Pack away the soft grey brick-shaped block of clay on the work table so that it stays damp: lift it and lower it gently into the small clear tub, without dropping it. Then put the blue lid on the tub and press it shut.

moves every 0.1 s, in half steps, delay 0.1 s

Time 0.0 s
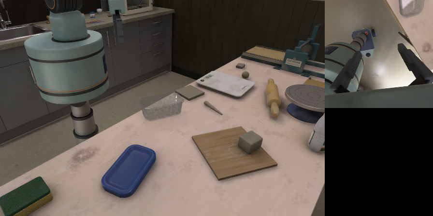C533 R465560454500600500531500405080e418434502

hold
R509502495499502499500
R520508486499508496500
R545518471496516490500
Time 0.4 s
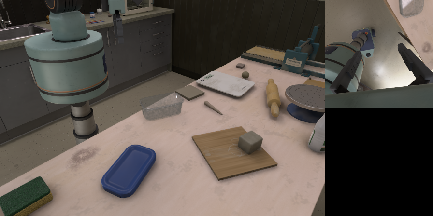C533 R465560453500600500530500405080e418434502

R572528454495526483500
R598538437493536479500
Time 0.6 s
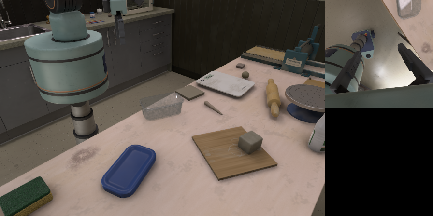C533 R468561452502600499527499404080e420435501

R616544425491542476500
R625548420491546473500
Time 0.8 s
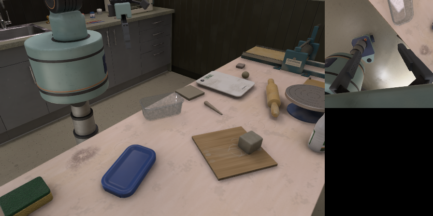C533 R475564447507600497519496402080e424437497

R628550417489548471500
R629550416488548470500
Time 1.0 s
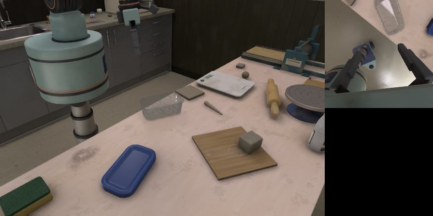C533 R485568441513599494506493400080e431440493

R628550414488548470500
R628548414488548470500
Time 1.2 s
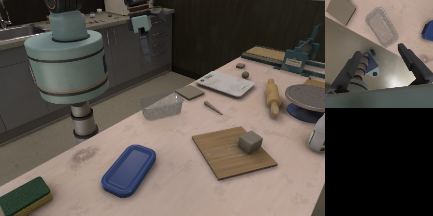C533 R495572435520597489492490401080e438445488

R627548413488548470500
R625546414488548470500
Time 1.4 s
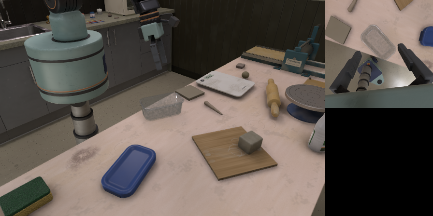C533 R506576428525595483478488403080e445450485

R625546414488546470500
R625546414488548470500
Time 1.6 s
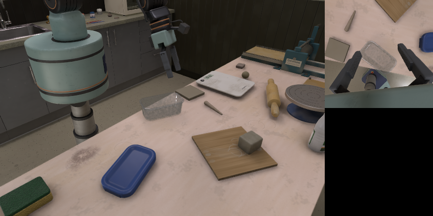C533 R516580421530592476464488408080e452456482

R625546414489548471500
R624546413488548470500
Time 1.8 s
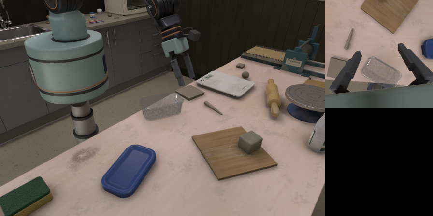C533 R526584414534589469451489413080e459463481

R622546414488548470500
R615546415487550469500
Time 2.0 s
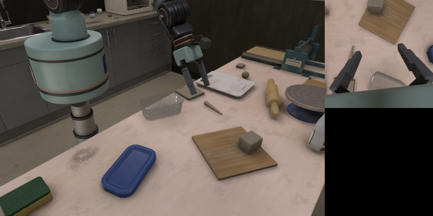C533 R536587407536585462439491421080e468471481

R607546418487552469500
R594550419489542474500
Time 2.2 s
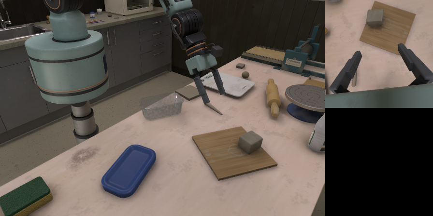C533 R546591400537581455428494430080e477482483

R587556423492526483500
R575558437
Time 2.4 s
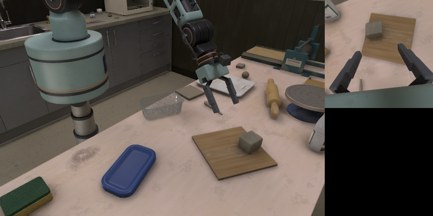C533 R553595393536577447419498442080e484494486

R556554455
R533536474
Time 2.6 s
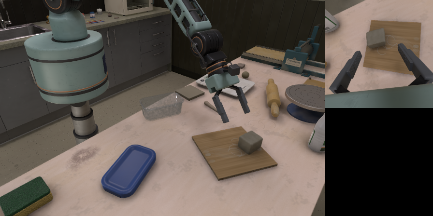C533 R560600387536575444416500446080e488507485

R514518489
R503504494
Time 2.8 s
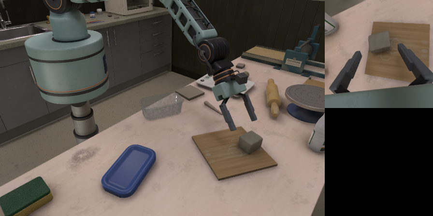C533 R564605385536575444416500445080e489515483

R497502494
R497500494500500500500
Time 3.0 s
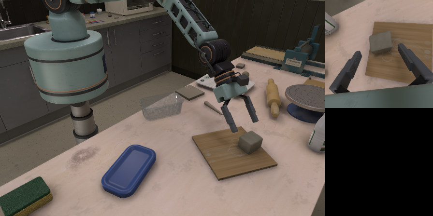C533 R565605385536574444416500445080e490517483

hold
hold
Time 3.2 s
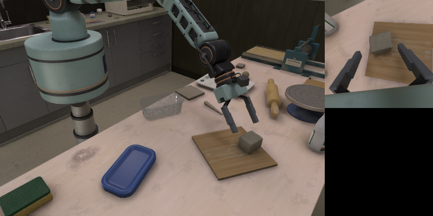C533 R565605384536574444416500446080e489517483

R502506493504500502500
R503512486506500503500
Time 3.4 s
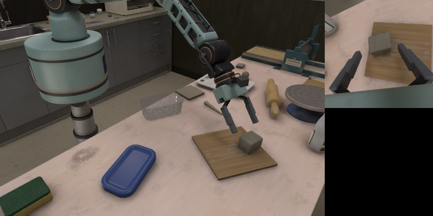C533 R565605384536574444416500445080e489517482

R506524475507502504500
R512534469507502504500
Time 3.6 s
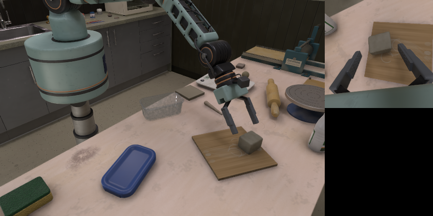C533 R565606383536575445416500446080e489518481

R515542469
R516542468
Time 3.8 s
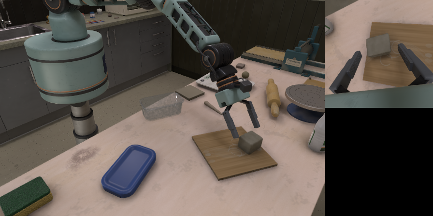C533 R566608381534577446416500446080e488523478

R515536472
R513530479
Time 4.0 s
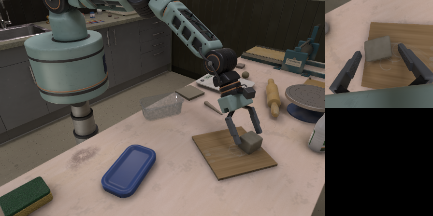C533 R567612378534578447416500446080e487530475

R509518489
hold
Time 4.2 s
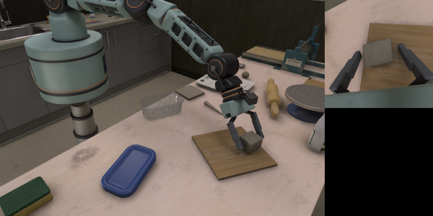C533 R568615376534578447416500446080e485537471

hold
R499498499500500500473
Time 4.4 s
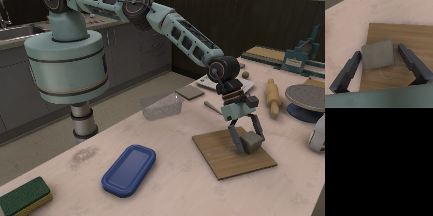C533 R569616375534578447416500446080e484539470

hold
R499500499
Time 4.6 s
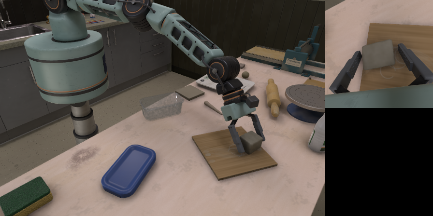C533 R569616375534578447416500446080e484539470

hold
hold
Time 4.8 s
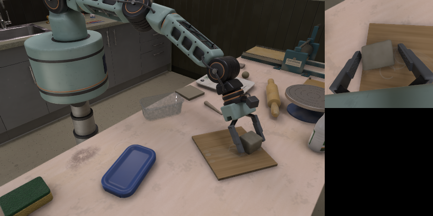C533 R569616375534578447416500446080e484540470

hold
hold
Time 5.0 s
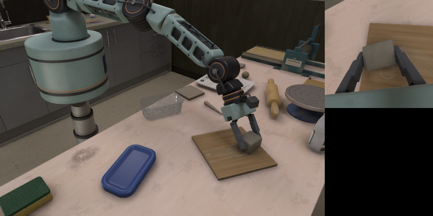C533 R569616375534578447416500446057e484540470

hold
R499498501500500500494
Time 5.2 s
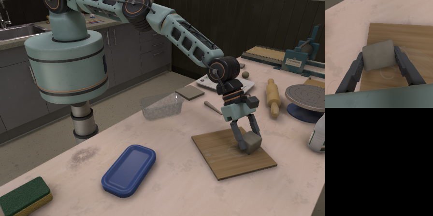C533 R569616375534578447416500446057e484540470

hold
hold
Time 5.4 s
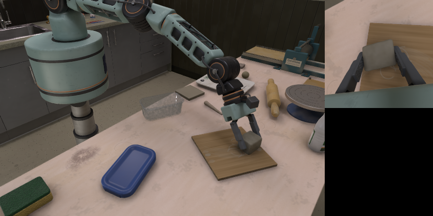C533 R569616375534578447416500446057e484540470

hold
hold
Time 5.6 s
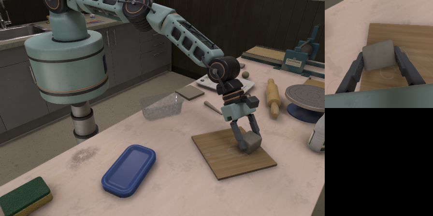C533 R569616375533578447416500446057e484540470

hold
hold
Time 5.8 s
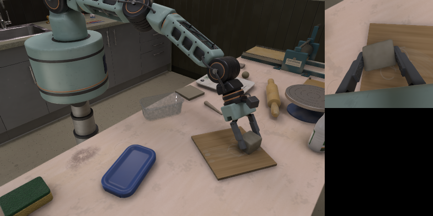C533 R569616375533578447416500446057e484540470

R497496500
hold
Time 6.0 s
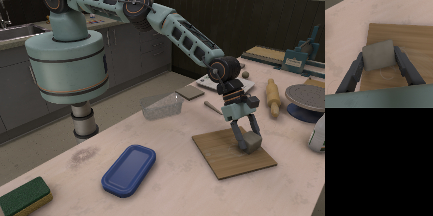C533 R569616375533578447416500446057e484540470

hold
R497496497
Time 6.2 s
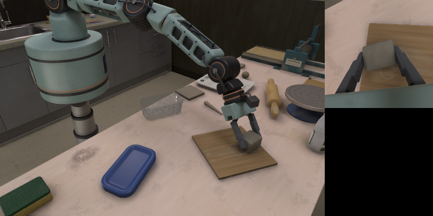C533 R569616376534578447416500446057e484539470

R497496497
R496496496
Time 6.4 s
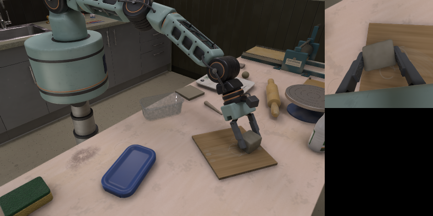C533 R569616376534578447416500446057e484539470

hold
R500494500
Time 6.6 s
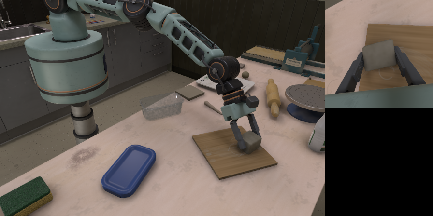C533 R568616375533578447415500447057e484539470

R506484506500498500500
R503466506
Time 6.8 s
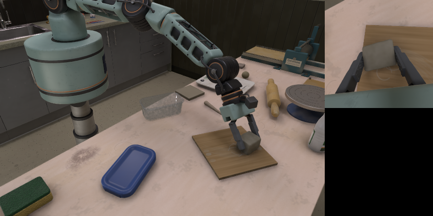C533 R568616375533578447415500447057e484539470

R500432506
R496404507
